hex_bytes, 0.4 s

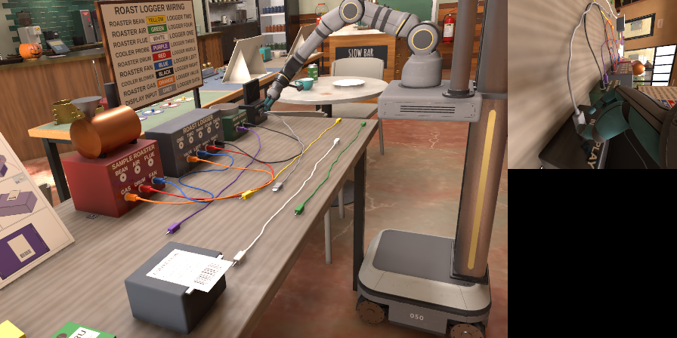R 17 388 1603, -53 82 20, -36 0 -93, 16, tips 16 20 104, 13 60 105, 6 37 56. Base. Camera 448, -3 37 93, 100 8 0

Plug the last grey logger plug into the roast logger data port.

93C71A6077F094CA7CC8380581880180080080080080A823800800800
